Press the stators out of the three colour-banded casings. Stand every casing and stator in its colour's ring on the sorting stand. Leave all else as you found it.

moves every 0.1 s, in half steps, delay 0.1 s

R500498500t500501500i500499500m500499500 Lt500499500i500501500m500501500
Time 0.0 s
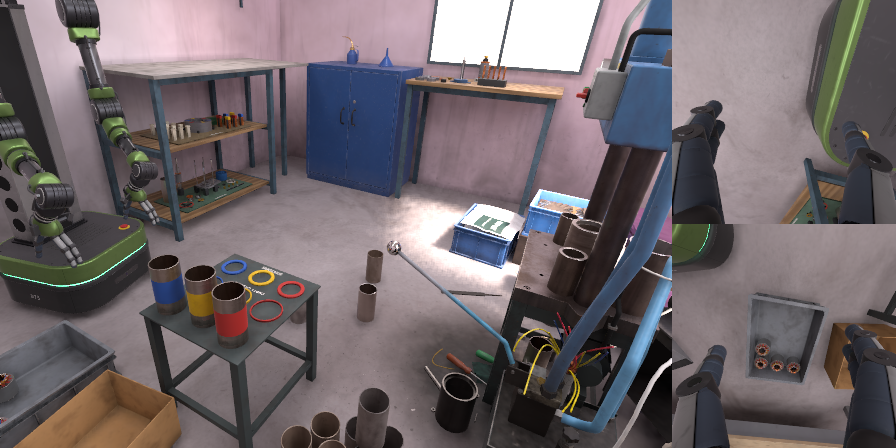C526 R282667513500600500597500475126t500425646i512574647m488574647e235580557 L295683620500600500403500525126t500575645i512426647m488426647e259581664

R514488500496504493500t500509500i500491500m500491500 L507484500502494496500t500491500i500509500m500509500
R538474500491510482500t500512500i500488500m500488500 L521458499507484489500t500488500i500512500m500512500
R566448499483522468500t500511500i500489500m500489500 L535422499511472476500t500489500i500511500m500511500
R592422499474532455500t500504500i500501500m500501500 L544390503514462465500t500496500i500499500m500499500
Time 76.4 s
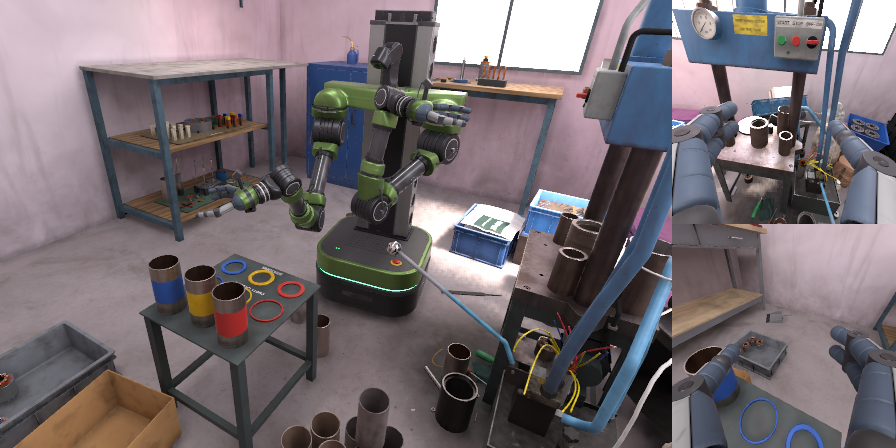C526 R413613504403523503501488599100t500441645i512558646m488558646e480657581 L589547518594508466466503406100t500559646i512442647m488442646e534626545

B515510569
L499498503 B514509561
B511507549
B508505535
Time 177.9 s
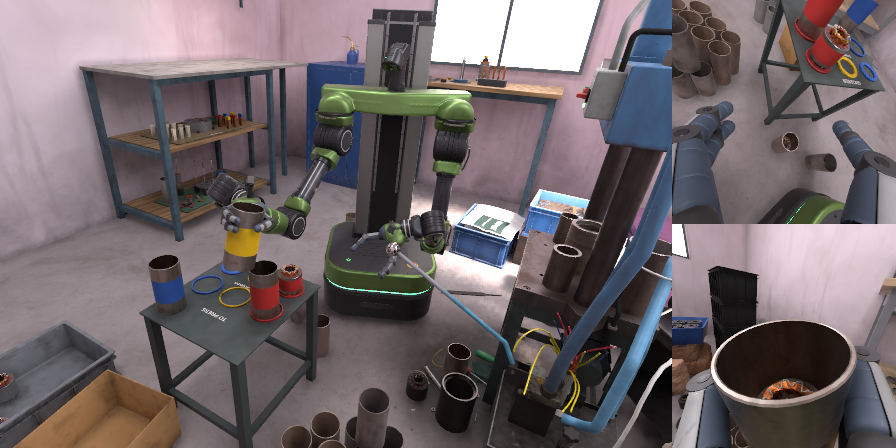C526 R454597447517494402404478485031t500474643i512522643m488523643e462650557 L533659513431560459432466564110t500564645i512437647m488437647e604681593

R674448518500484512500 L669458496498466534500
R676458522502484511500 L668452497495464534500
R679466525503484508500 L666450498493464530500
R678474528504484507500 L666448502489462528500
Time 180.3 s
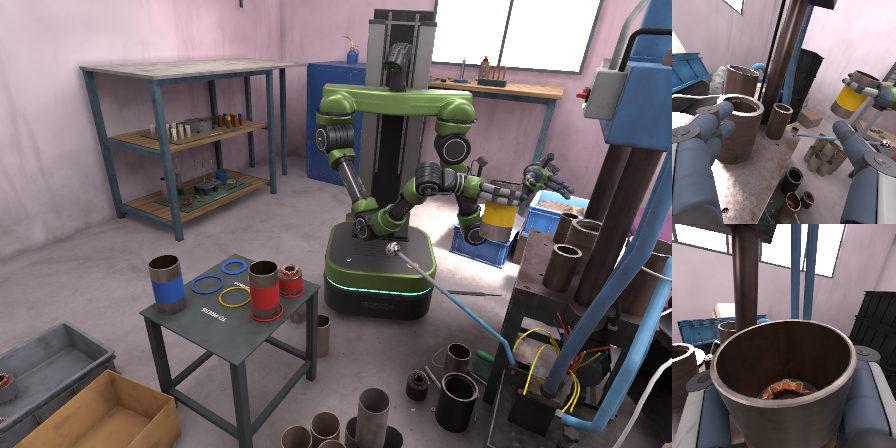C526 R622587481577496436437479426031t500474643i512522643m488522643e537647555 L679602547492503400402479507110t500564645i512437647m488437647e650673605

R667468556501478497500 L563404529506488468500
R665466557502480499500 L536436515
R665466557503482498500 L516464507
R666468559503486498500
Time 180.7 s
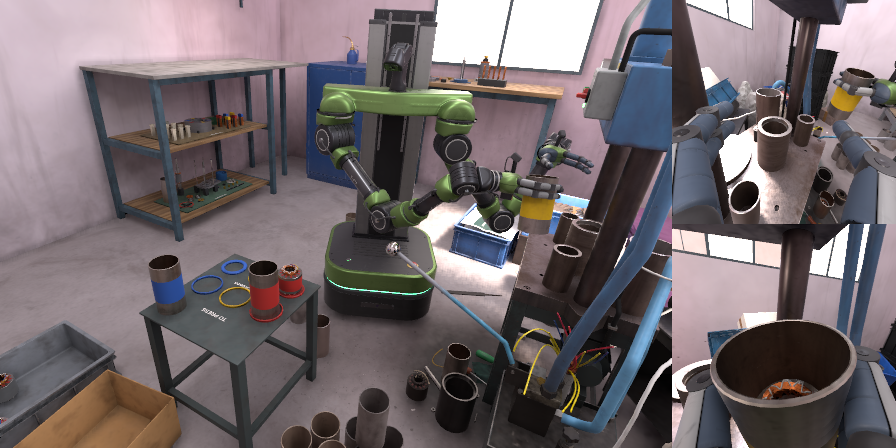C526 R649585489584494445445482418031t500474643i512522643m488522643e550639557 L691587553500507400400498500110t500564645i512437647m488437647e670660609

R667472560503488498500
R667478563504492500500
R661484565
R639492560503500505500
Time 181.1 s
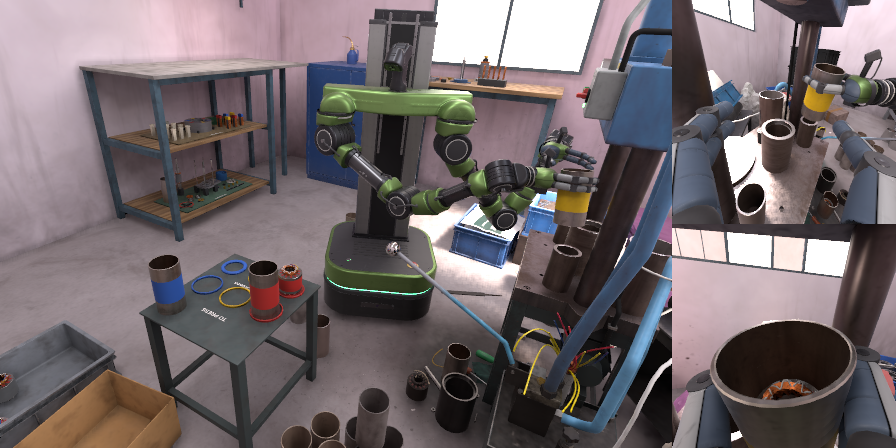C526 R674582497587492451450485415031t500474643i512522643m488522643e563625560 L692585553501507400400500499110t500564645i512437647m488437647e672658609

R612498550503502508500
R581502539
R556502529503504508500
R531498519
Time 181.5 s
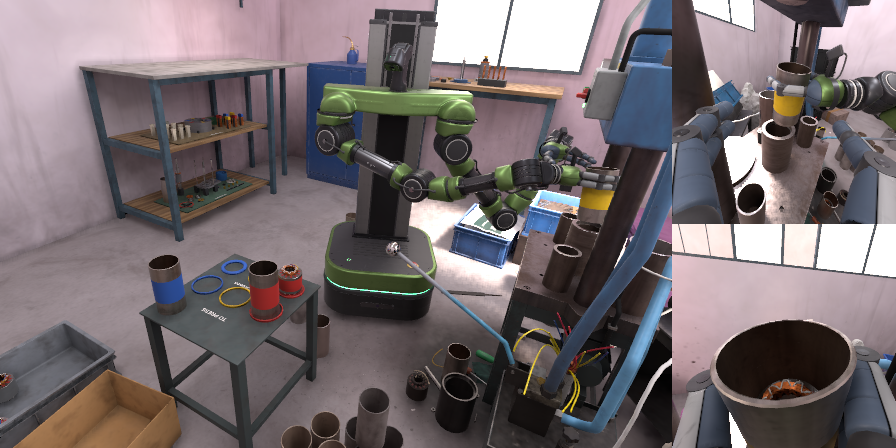C526 R698583506587494451451486414031t500474643i512522643m488522643e573612565 L692585553501507400400499499110t500564645i512437647m488437647e672658609

R513492509
hold
hold
hold
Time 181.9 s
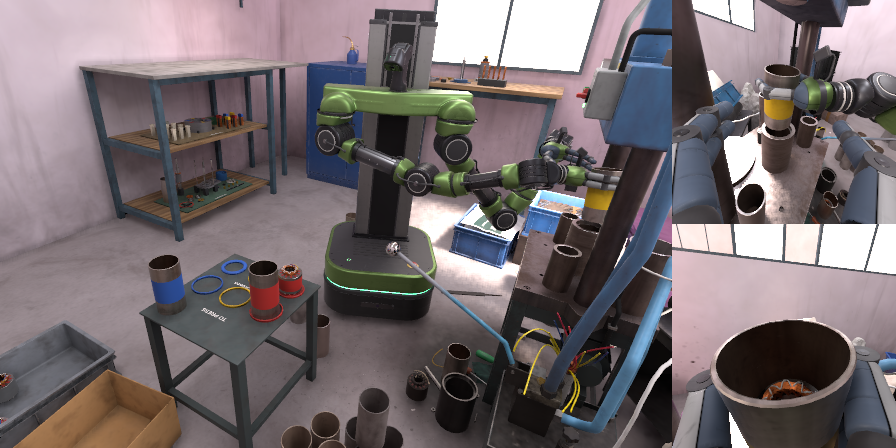C526 R702584508587495450450486415031t500474643i512522643m488522643e575608567 L692585553501507400400499499110t500564645i512437647m488437647e672658609

hold
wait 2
R493488504 L495498503
hold
hold
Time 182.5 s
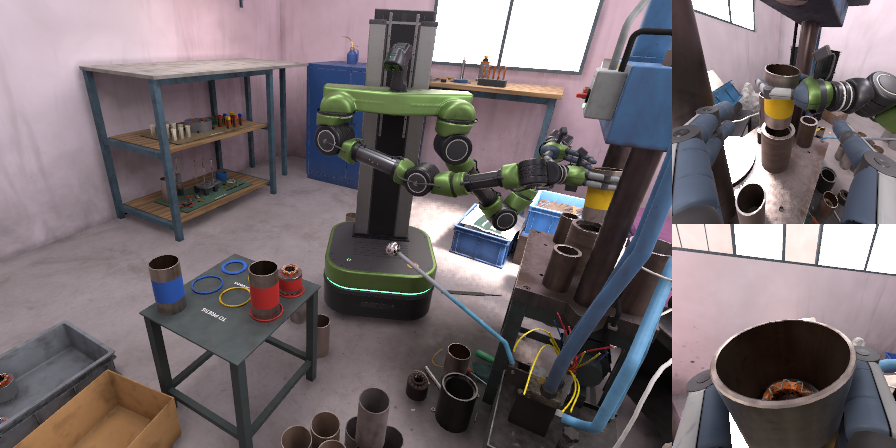C526 R702584508587495450450486415031t500474643i512522643m488522643e575608567 L691586553501507400400499499110t500564645i512437647m488437647e672659609

hold
R497490502500500504500
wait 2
R498500504501500506500
R498512504
R498520504
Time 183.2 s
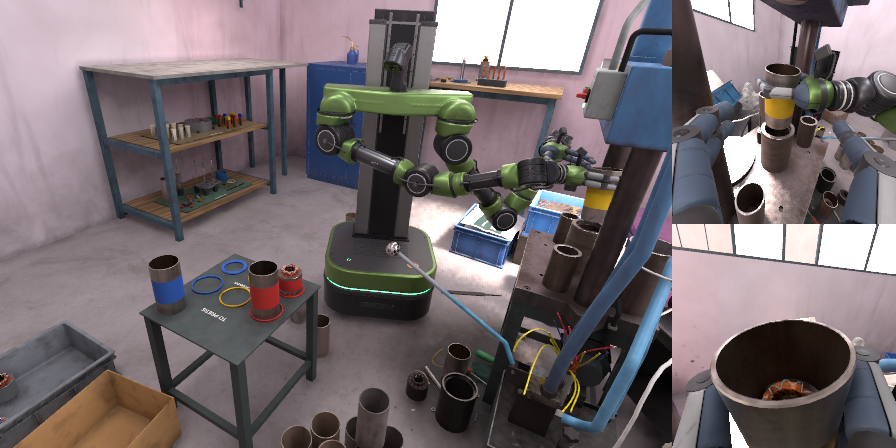C526 R702584508587496450450486415031t500474643i512522643m488522643e575609567 L691586553501507400400499499110t500564645i512437647m488437647e671659609

R498520504500500507500
R498510504
R498504504
R498500508
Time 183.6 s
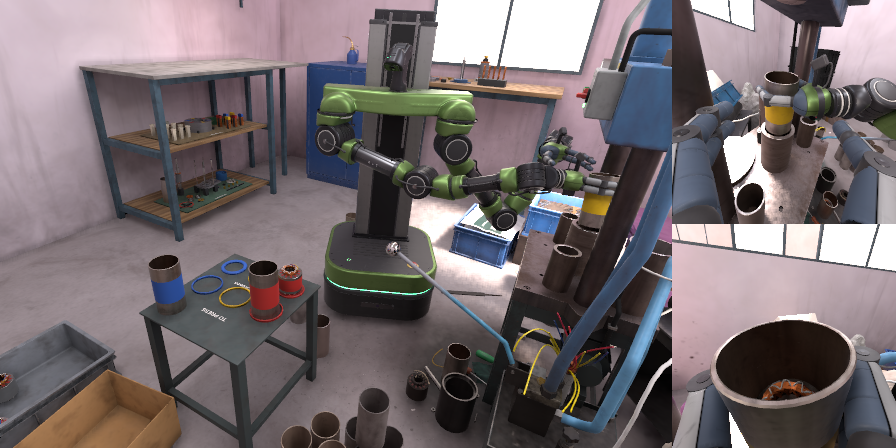C526 R702589508587497450450485415031t500474643i512522643m488522643e575611567 L691586553501507400400499499110t500564645i512437647m488437647e671659609

R497500511
R497498511505500504500
R497498507508500505500
R498498497515500505500
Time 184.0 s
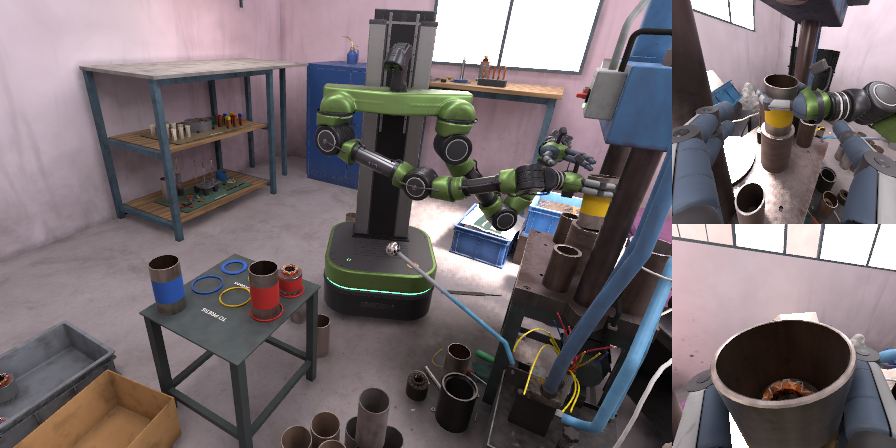C526 R702590509587498450450485415031t500474643i512522643m488522643e575612568 L691586553501507400400499499110t500564645i512437647m488437647e671659609

R497498488521500503500
R497500483524500504500
R497502483521500503500 L498496504
R498502485518500503500
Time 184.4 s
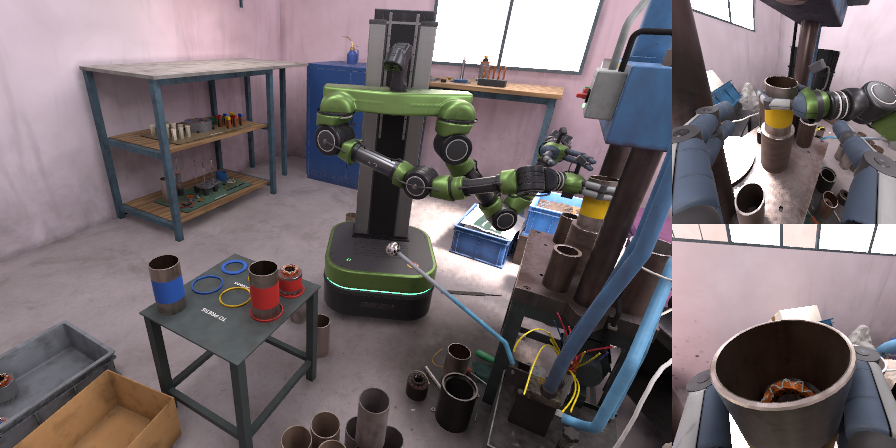C526 R702592508587501450450491414031t500474643i512522643m488522643e575610567 L691586553501507400400499499110t500564645i512437647m488437647e671659609

R497498488514500503500
hold
hold
hold
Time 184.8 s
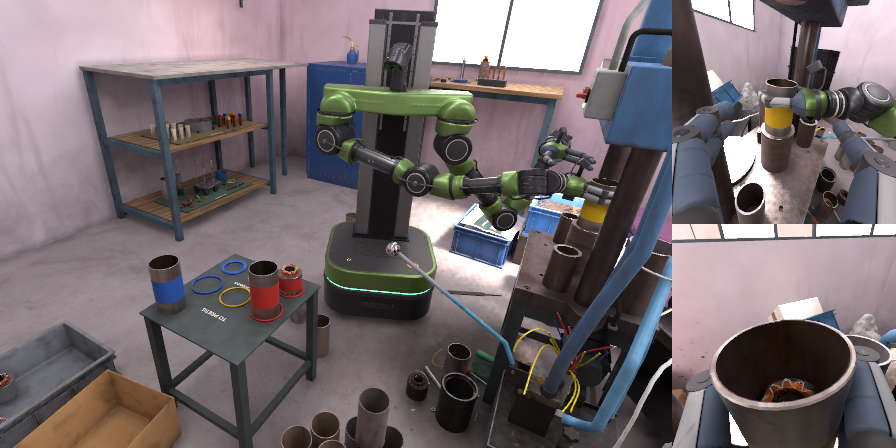C526 R702594505587506451451499413031t500474643i512522643m488522643e575607566 L691585554501507400400499499110t500564645i512437647m488437647e671659609

hold
R497496502500500500500t500523491i500487497m500486496
Rt500508498i500495499m500495499
Rt500499500i500501500m500501500
Rt500498500i500502500m500502500
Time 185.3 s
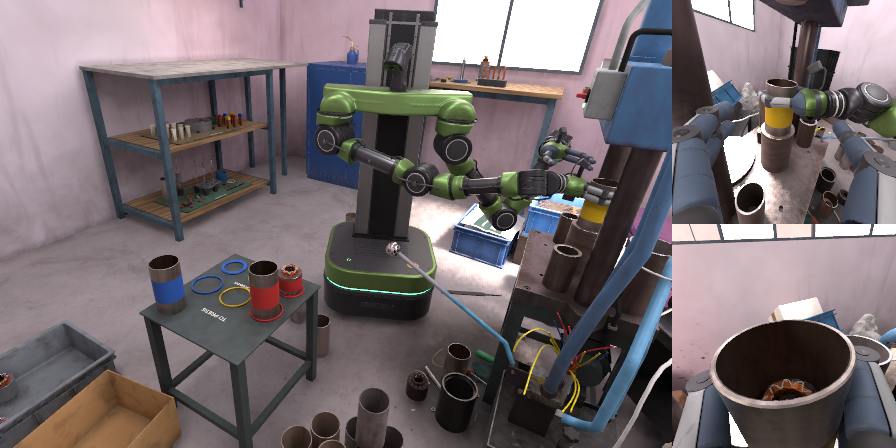C526 R702593505587505451451500413032t500473643i512522643m488523643e574608565 L691585554501507400400499499110t500564645i512437647m488437647e671659609

Rt500498500i500503500m500503500
Rt500498500i500503500m500503500
Rt500488501i500515502m500515502
Rt500484501i500520503m500519502
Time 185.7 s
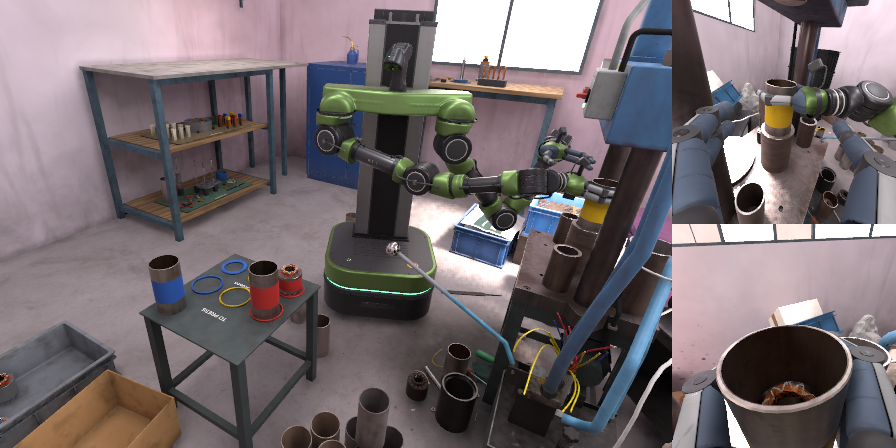C526 R701592505587505451451500413040t500469644i512526643m488526644e575606565 L691585554501507400400500499110t500564645i512437647m488437647e671659609

Rt500487501i500522503m500517502
Rt500495500i500509501m500507501
Ri500501501
R498500501t500501500
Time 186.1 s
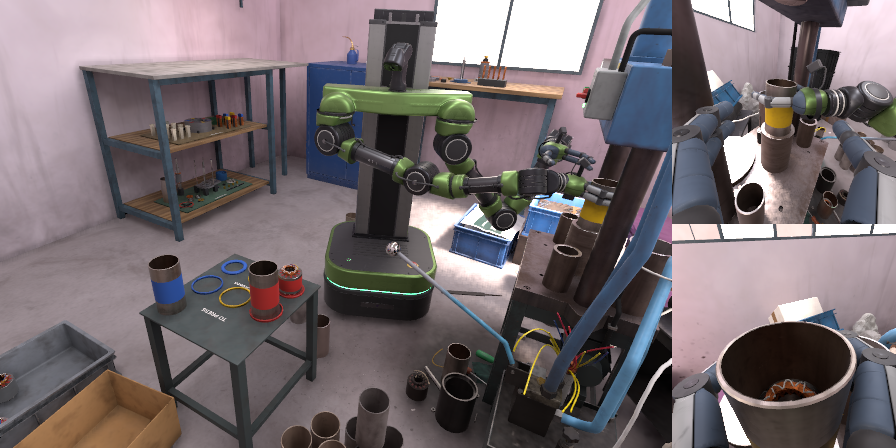C526 R702593505587506451451500413073t500455645i512546646m488544646e575607565 L691585554501507400400499499110t500564645i512437647m488437647e671659609

Ri500497500
hold
hold
hold
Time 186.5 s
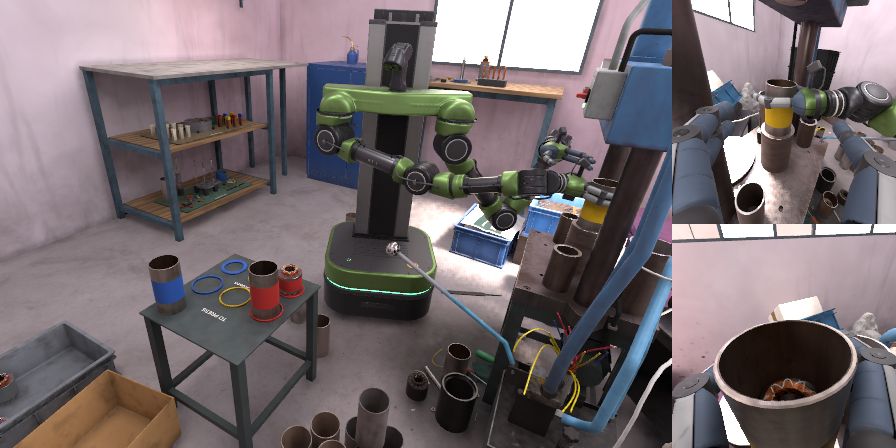C526 R702593505587506451451500413070t500456645i512543646m488543646e575606565 L691585554501507400400500499110t500564645i512437647m488437647e671659609

hold
hold
R498500501
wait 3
R496498505t500496500i500504500m500503500
R494498506t500492500i500508500m500508500
R489498509i500508500
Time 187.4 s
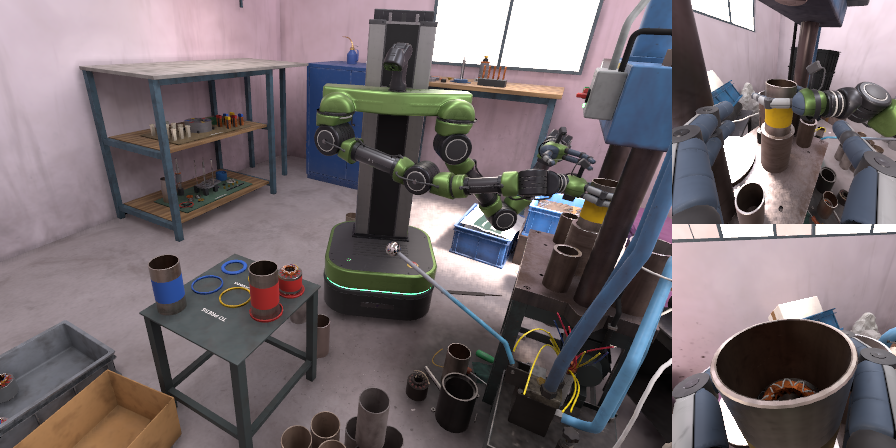C526 R702594505587506451451500413070t500456645i512543646m488543646e575606565 L691585554501507400400500499110t500564645i512437647m488437647e671659609

R483496511
R472496515
R458494524
R433488537
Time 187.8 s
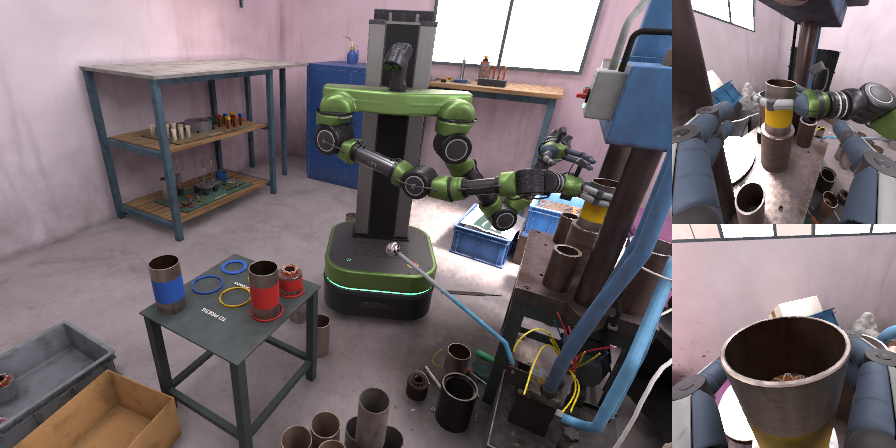C526 R700594506587506451451500413085t500449645i512550646m488551646e574612566 L691585554501507400400500499110t500564645i512437647m488437647e671659609

R409484550
R387492554500502500500
R376506547500504500500
R378542520501510502500
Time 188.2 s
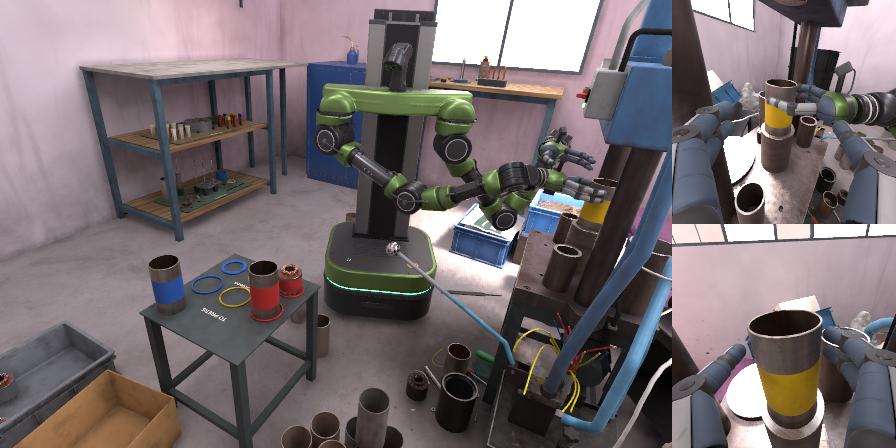C526 R688592513587506451451500413085t500448645i512551646m488551646e568629569 L691585554501507400400500499110t500564645i512437647m488437647e671659609

R388578490501518502500
R398602462501526502500
R406612443503532501500
R408612432503538501500
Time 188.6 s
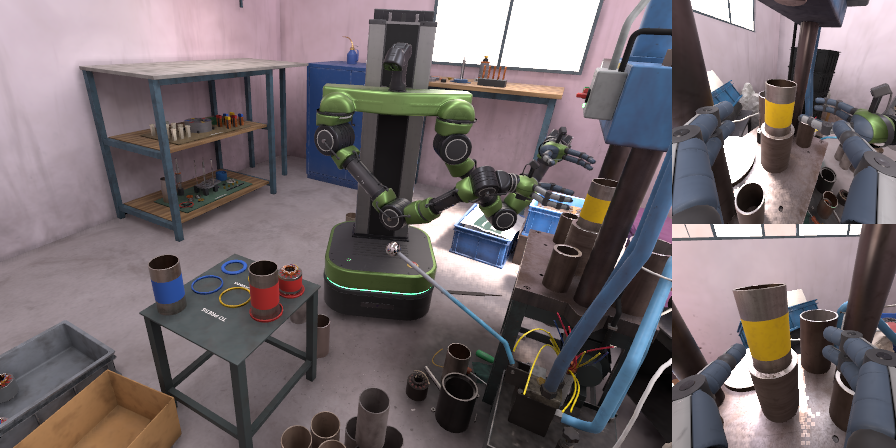C526 R669602513582508444444500417085t500448645i512551646m488551646e557647573 L691585554501507400400500499110t500564645i512437647m488437647e671659609

R415608428503538501500
R428596434502534503500
R446578447502526503500
R467550466
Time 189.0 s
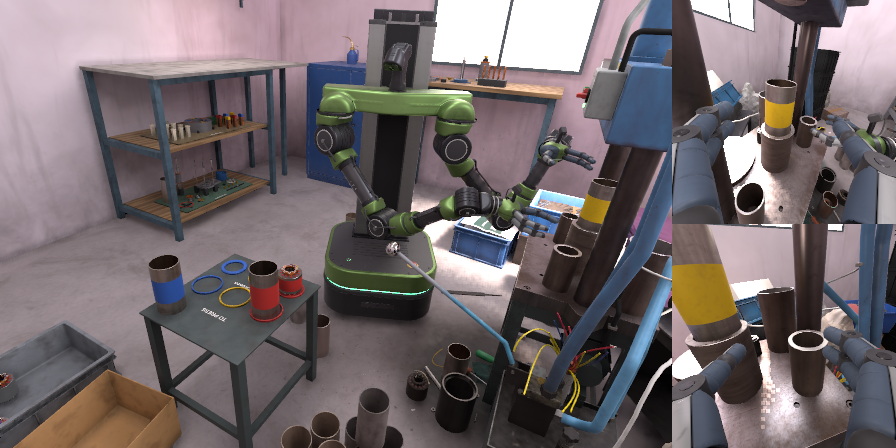C526 R655619502570509429429501430085t500448645i512551646m488551646e547658577 L691585554501507400400500499110t500564645i512437647m488437647e671659609

R482526483
R492508495500504500500
hold
R498498501
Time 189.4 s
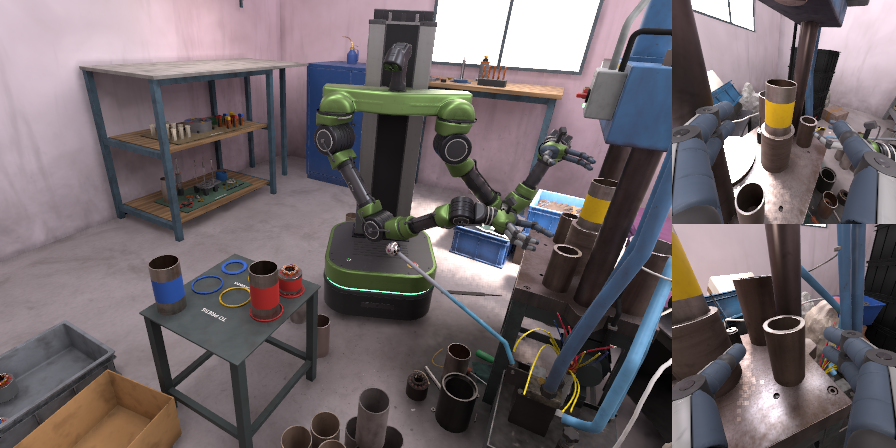C526 R651626497565510424424500435085t500448645i512551646m488551646e544661578 L691585554501507400400500499110t500564645i512437647m488437647e671659609

hold
hold
hold
R500498500
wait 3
R515504486
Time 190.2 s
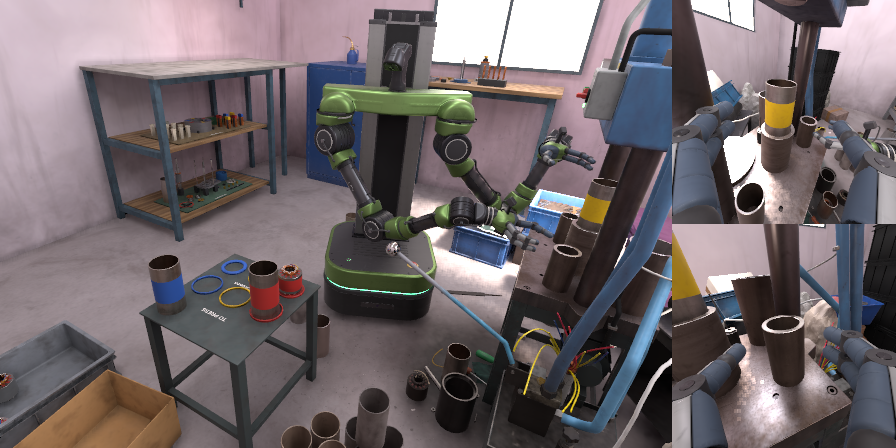C526 R651626497564510424424500435085t500448645i512551646m488551646e544661578 L691585554501507400400500499110t500564645i512437647m488437647e671659609

R529512470
R539518457
R542518455
R541518456
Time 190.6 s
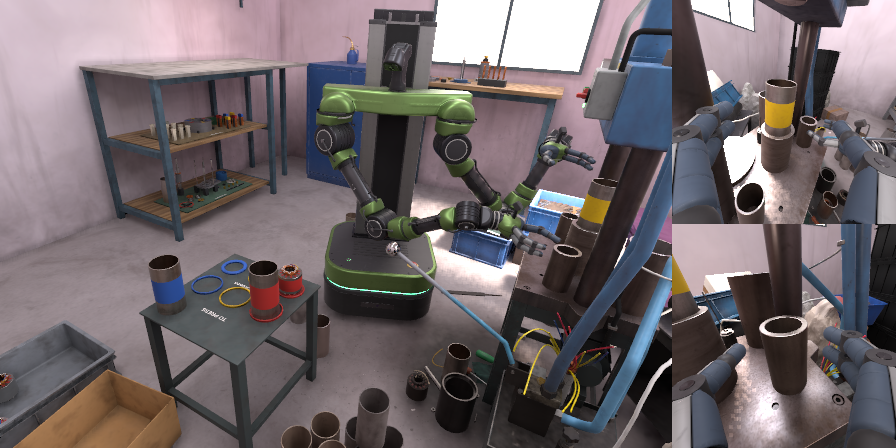C526 R655628492564510424424500435085t500448645i512551646m488551646e546658576 L691585554501507400400500499110t500564645i512437647m488437647e671659609

R538516460
R531512467
R523510476
hold
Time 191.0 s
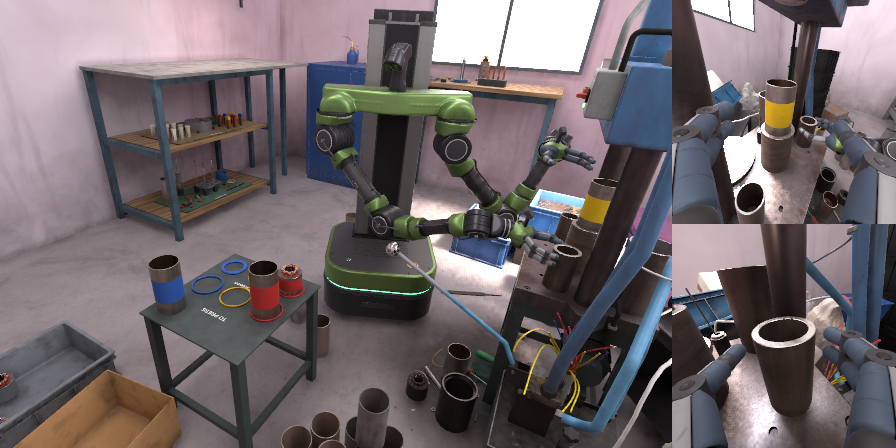C526 R661631486564510424424500435085t500448645i512551646m488551646e550652572 L691585554501507400400500499110t500564645i512437647m488437647e671659609

hold
hold
Rt500505500i500495500m500495500
Rt500506500m500494500
Rt500506500i500495500
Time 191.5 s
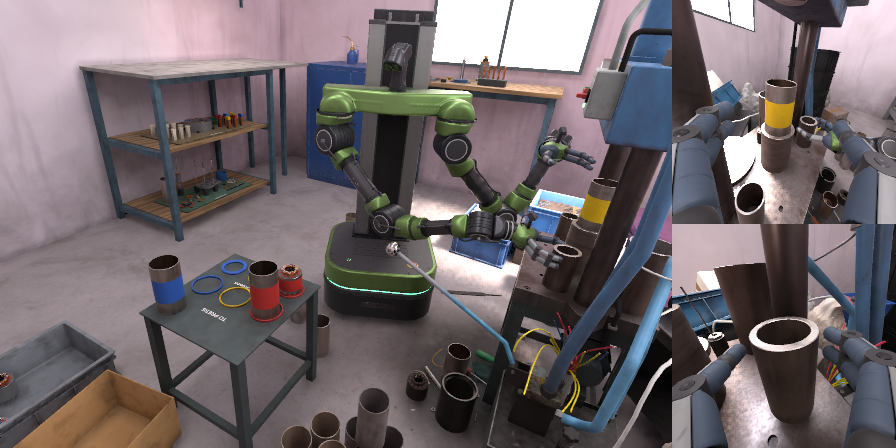C526 R662632485564510424424500435085t500448645i512551646m488551646e551651571 L691585554501507400400500499110t500564645i512437647m488437647e671659609

Rt500506500i500495500m500495500
Rt500506500i500495500m500495500
Rt500506500i500495500m500495500
Rt500505500i500495500m500495500
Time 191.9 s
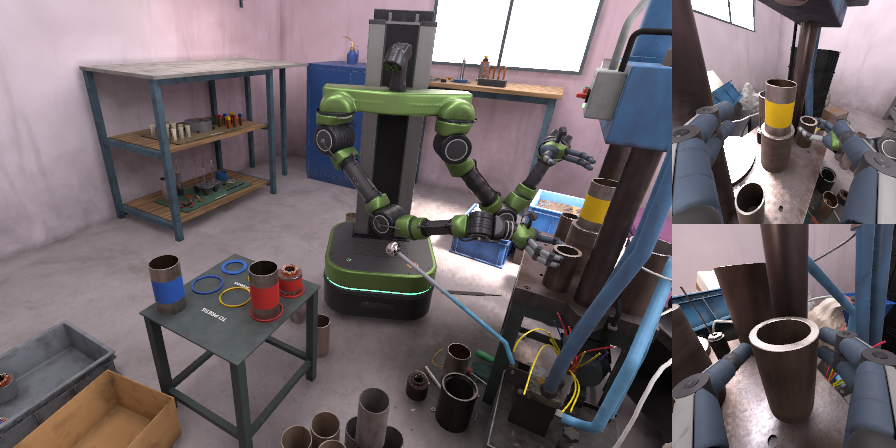C526 R662632485564510424424500435070t500456645i512544646m488544646e551651571 L691585554501507400400500499110t500564645i512437647m488437647e671659609

R500498500t500505500i500499500m500500501
Rt500507500i500495500m500495500
Rt500521496i500484498m500484498
Rt500533490i500473495m500472494
Rt500535488i500470494m500470494
Rt500536488i500469493m500469493
hold
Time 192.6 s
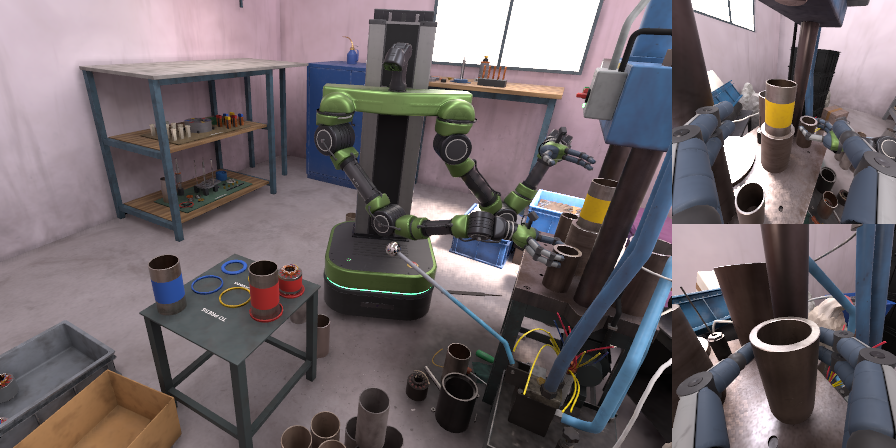C526 R663632485564510424424500435062t500462645i512542646m488542646e552650571 L691585554501507400400500499110t500564645i512437647m488437647e671659609

hold
R498486501
R497472502
R497448507500496500500
R497418518500492500500
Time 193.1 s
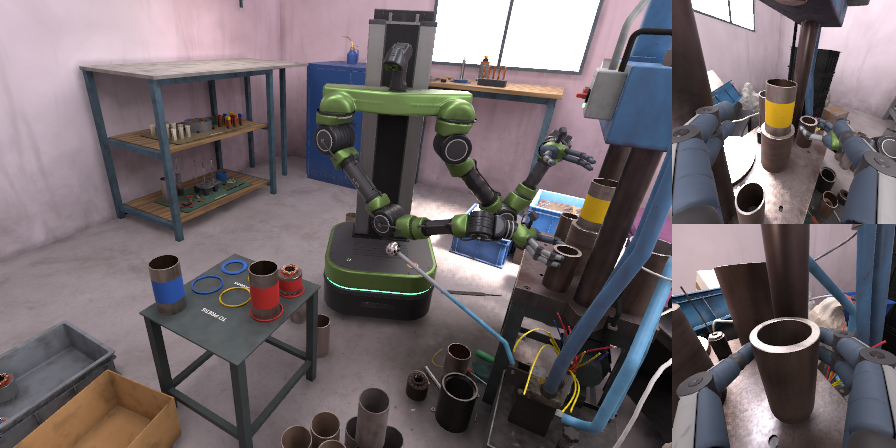C526 R663631485564512424424500435062t500463645i512542646m488542646e552650571 L691586553501507400400499499110t500564645i512437647m488437647e671659609

R493384549502480499500
R487362581502468499500
R480352597499462498500
R476342598493466497500
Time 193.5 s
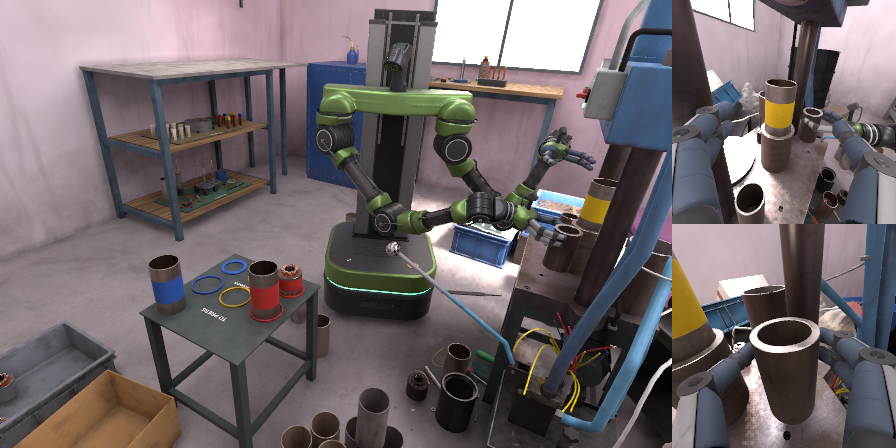C526 R662618490571512430430501429062t500463645i512542646m488542646e552648569 L691585553501507400400500499110t500564645i512437647m488437647e671659609

R479336586487472494500
R483330579483478492500
R497326570481484488500
R511324564482488486500
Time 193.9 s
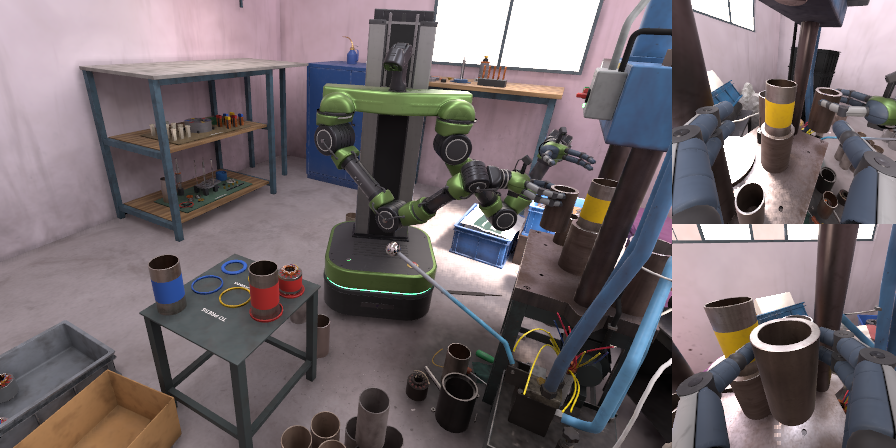C526 R660594505582508443443499418062t500463645i512542646m488542646e555644567 L691585554501507400400499499110t500564645i512437647m488437647e671659609

R536330558488492484500
R562342551492492484500
R595372535498492485500
R619406517503492489500
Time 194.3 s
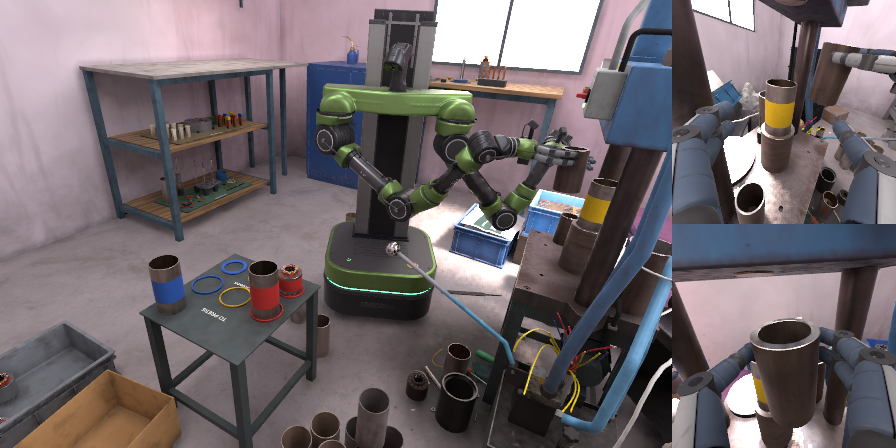C526 R666565515585497448448497415062t500463645i512542646m488542646e563632565 L691585554501507400400499499110t500564645i512437647m488437647e671659609

R617444495
R600472480
R571490474
R547494478
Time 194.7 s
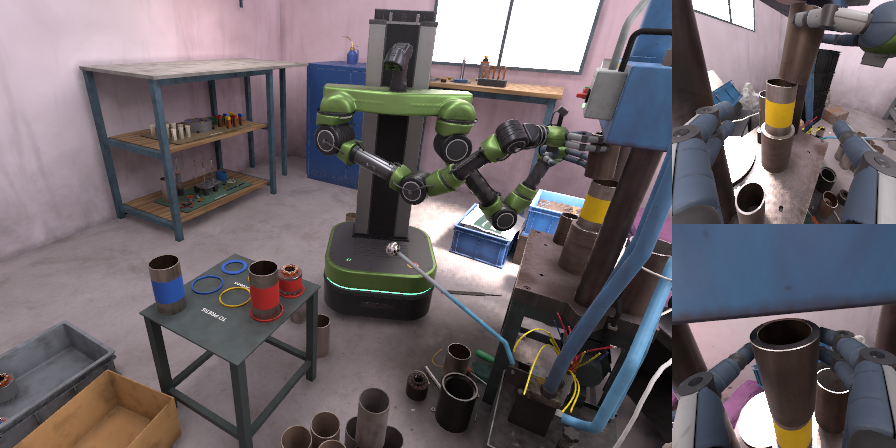C526 R685557514587496450450500413062t500463645i512541646m488542646e572615565 L691585554501507400400499499110t500564645i512437647m488437647e671659609

R525494484
hold
R501492497499500498500
hold
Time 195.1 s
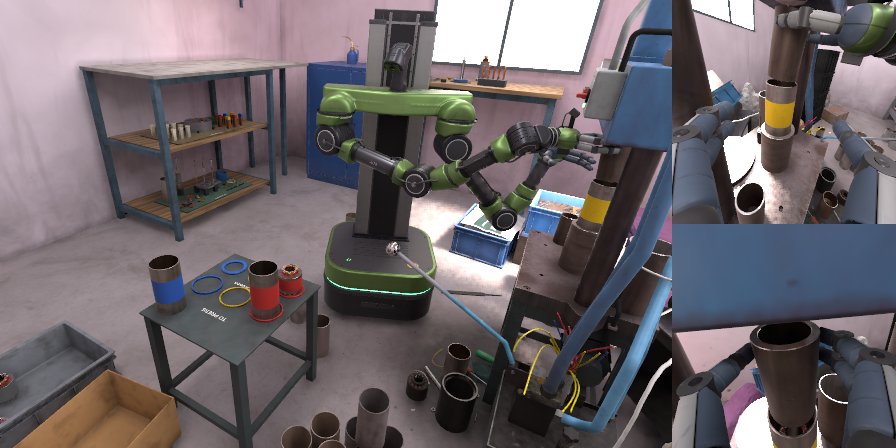C526 R690557511587495450450500413062t500463645i512542646m488542646e574608565 L691585554501507400400499499110t500564645i512437647m488437647e671659609

hold
hold
hold
R496492505
R494492506
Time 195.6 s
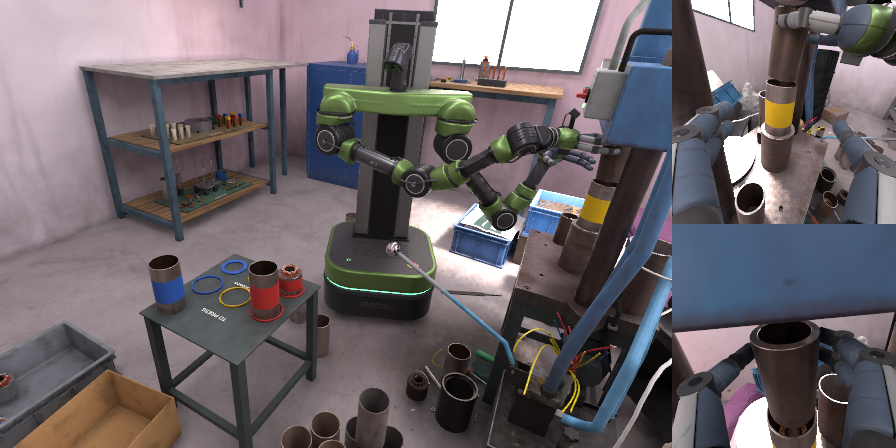C526 R690558511587495450450500413062t500463645i512542646m488542646e574608565 L691585554501507400400499499110t500564645i512437647m488437647e671659609

hold
hold
R496490505
hold
hold
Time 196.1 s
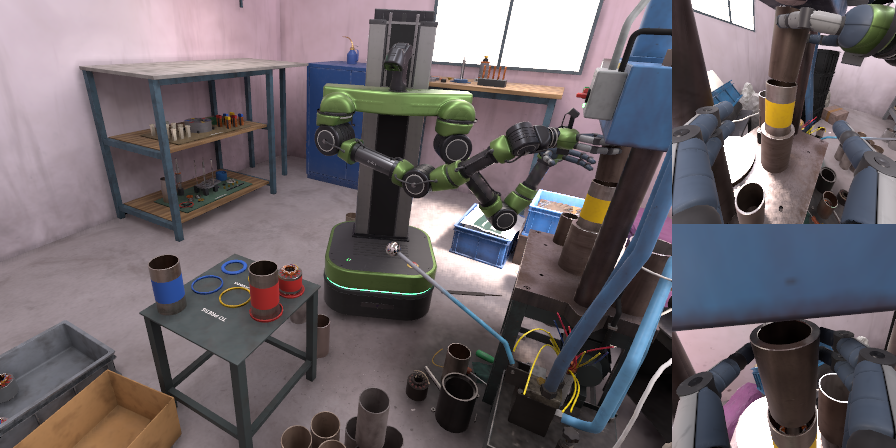C526 R689558511587495450450500413062t500463645i512542646m488542646e574609565 L691585554501507400400499499110t500564645i512437647m488437647e671659609

hold
R499500503497500495500
R499510503495500492500
R499514503
R498510504496500493500
